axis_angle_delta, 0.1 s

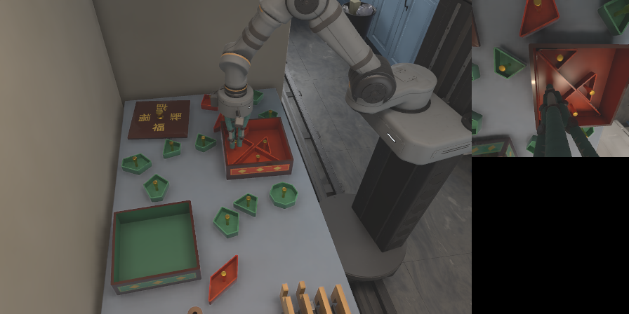R 538 -124 61, 1 1 -100, -86 -51 -1, 12. Base. Camera 792 654 856, -22 -65 -73, -95 31 0

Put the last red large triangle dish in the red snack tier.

position: 0.0 0.1 -0.8; rotation: -0.27 -0.95 0.17 0.1; gripper: 1.0
base: 0.0 0.0 0.0
